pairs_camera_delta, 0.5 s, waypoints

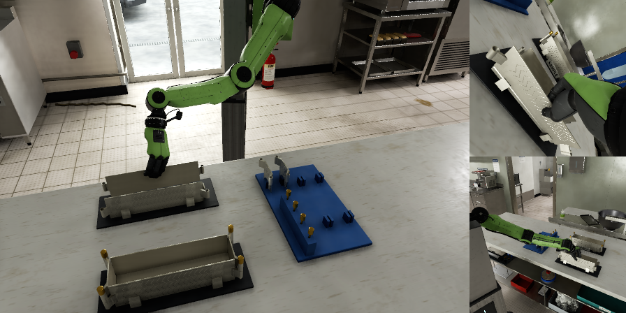R -248 50 981, -34 84 42, 41 54 -74, 0, tips 15 41 124, 20 55 125, 3 53 125, -13 51 121. Base. Camera 712, 0 -80 -60

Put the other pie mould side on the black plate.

position x=+0 y=+13 z=+9 rotation rx=+0.6 ry=-0.3 rz=+0.4 thumb thumb_x=-1 thumb_y=+17 thumb_z=-7 index index_x=+0 index_y=-12 index_z=-5 middle middle_x=+0 middle_y=-3 middle_z=-1 ring ring_x=+0 ring_y=-2 ring_z=-1
